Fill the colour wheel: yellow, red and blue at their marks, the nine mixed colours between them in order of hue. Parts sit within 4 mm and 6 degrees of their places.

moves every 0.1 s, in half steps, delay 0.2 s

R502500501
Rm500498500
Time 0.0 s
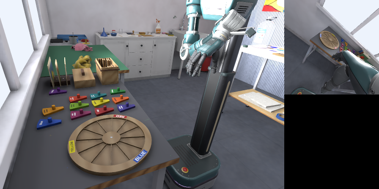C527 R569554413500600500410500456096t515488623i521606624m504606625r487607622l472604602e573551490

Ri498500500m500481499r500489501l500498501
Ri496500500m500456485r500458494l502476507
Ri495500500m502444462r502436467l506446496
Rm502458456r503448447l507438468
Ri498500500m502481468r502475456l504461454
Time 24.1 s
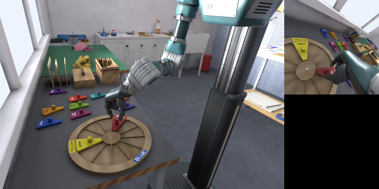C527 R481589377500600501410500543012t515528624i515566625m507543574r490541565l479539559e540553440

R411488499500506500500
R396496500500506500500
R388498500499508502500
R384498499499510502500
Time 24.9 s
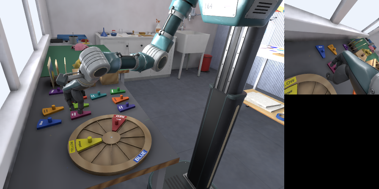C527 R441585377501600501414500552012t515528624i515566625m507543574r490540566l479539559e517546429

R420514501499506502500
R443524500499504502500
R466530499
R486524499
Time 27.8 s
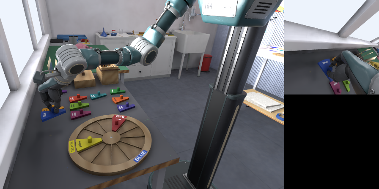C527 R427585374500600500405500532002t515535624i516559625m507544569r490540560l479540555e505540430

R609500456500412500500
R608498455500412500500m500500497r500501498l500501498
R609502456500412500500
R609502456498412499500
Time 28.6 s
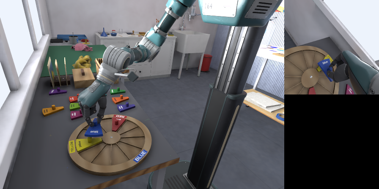C527 R470585358499600500436500423002t515535624i516559625m507544563r490542556l478541551e510542455

R582504466501432498500e461476489
R566508471498446499500
R543518482498464499500
R526526489500480500500
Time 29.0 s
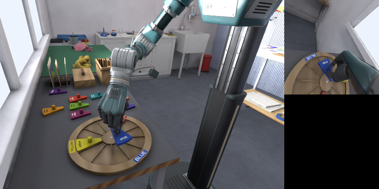C527 R489585350499600501485501401002t515535624i516559625m507545562r490543556l478541551e503538455

R511532496501492498500
R505530496
R501520498
hold
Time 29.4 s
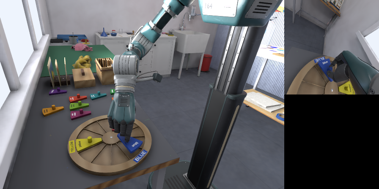C527 R495590348500600500503500400002t515535624i516559625m507545562r490543556l478541551e502537453

hold
hold
hold
R500502500498498493500
R497506500497496488500
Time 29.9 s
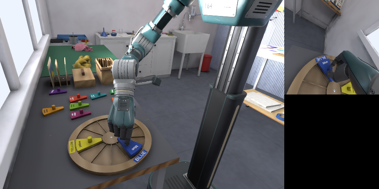C527 R495592348500600500503500400002t515535624i516559625m507545562r490543556l478541551e503538452

R496514502498498489500
R500518500
R503518500
R504512498
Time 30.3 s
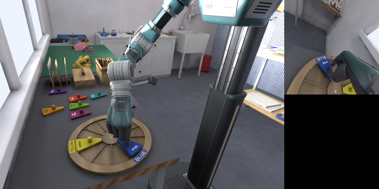C527 R495594348506600499504499400002t515535624i516559625m507545562r490543556l478541551e502537452

R503508500
hold
hold
hold
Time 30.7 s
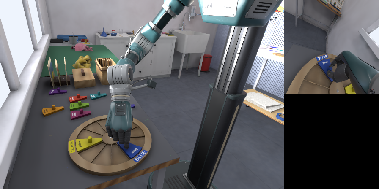C527 R495597348507600499504499400002t515535624i516559625m507545562r490543556l478541551e502538452

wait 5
Rt500504499i501495499
Rt500499500i500499500
Ri500501500
Rt500499500i500502500
Rt500498500i500502500
Rt500497500i499503500
Rt500495500i499504500
Rt500497500i499505500
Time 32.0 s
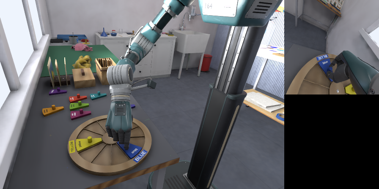C527 R495597348507600499504499400006t515533624i516561626m507545562r490543556l478541551e502538452

hold
Ri500503499
hold
R501498498i500499500
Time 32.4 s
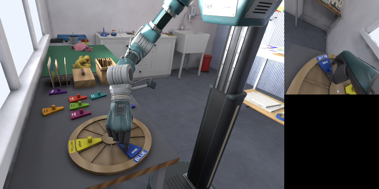C527 R495597348507600499504499400011t515529624i515566626m507545562r490543556l478541551e502538452

R501492498
R501484498m500499502r500499501l500499501
R499470502m500499506r500497503l501498503
R492452507500504500500m500499509r500498506l501498505
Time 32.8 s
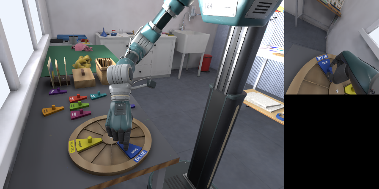C527 R495596348507600499504499400012t515529624i515566625m507545562r490543556l478541551e502538452

R478448516500510500500t500499500r500499504l500499503
R457460528502518501500m499501504r500500503l500500502
R436478540503526502500m499500502r500501504l500500502
R416490553503534502500m499500502
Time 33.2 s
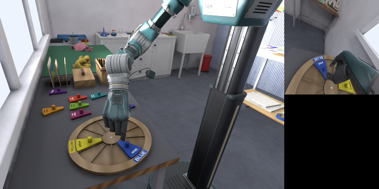C527 R491587350507600499500499400011t515529624i515566625m507543571r490540561l478539555e500536454

R402498562503540502500m500500502r500501503
R392500569503546502500m500500502r500500502l500500502
R389500570502546504500
R388500571502546504500
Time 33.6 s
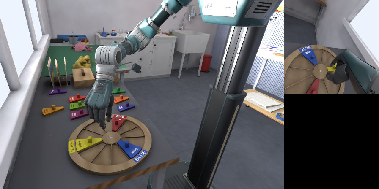C527 R473585361505600499476501403012t515528624i515566625m506544573r490541565l478539557e499533462

R387498569502546504500m500500501l501500501
R387498569503546502500
R389498570503546502500
R388498571502546504500
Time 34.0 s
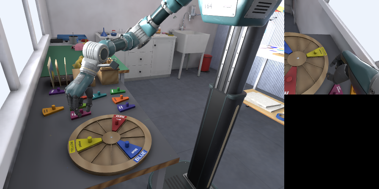C527 R450585375503600499446501416012t515528624i515566625m506543574r490541566l479539559e499530468

R392500569502546504500
R395500564502544504500
R408504557500538503500
R423514547500532503500
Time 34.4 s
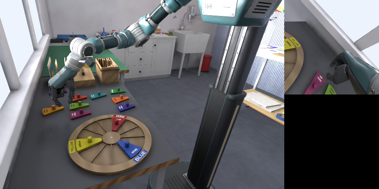C527 R427586390502600500422501437012t515528624i515566625m506543574r490541566l479539559e497528469

R447526535500524503500
R467530521500516503500
R486524509
R496512502
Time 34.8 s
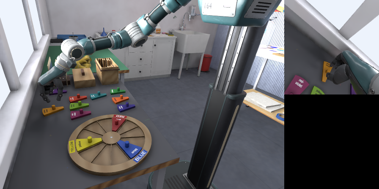C527 R412589399501600500411500455012t515528624i515566625m506543574r490541566l479539559e495528465

hold
hold
hold
hold
hold
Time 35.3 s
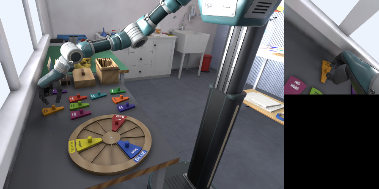C527 R410592400500600500410500456012t515528624i515566625m506543574r490541566l479539559e495529463

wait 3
R503506500
R502516501
R502526501
R502528501t500503500i500497500
R503524500t500505500i500495500
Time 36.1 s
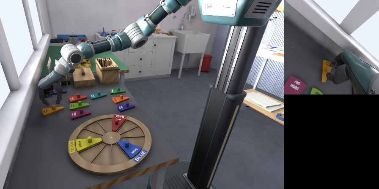C527 R410594400500600500410500456012t515528624i515566625m506543574r490541566l479539559e495529462

R503516500
Rt500504500i501495500
Rt500504500i501495500
Rt500504500i501495500
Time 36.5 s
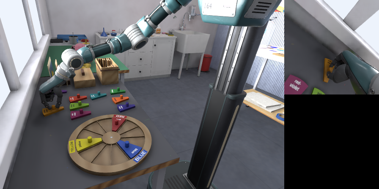C527 R410599400500600500410500456005t515532624i515561626m506543574r490541566l479539559e495530460

R503496500t500502499i500497499
R503486500t501506498i501493497m500500498r500500498l500500499
R504472498t501508497i501491497m500500497r500500497l500500497
R509454494500504500500i501493497l501500497e494488518
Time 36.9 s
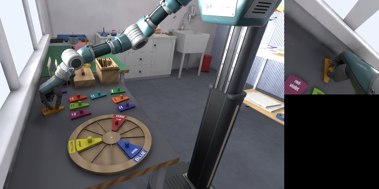C527 R410598400500600500410500456003t515533625i516559626m506543574r490541566l479539559e495530460

R517444487500506500500t501509498i501492498m500500497r500500497
R532444477500512500500m500500497r499500497l501501498
R549454464500518500500m500500497l500500498
R571472448500526500500m500500497r500500497l500500498
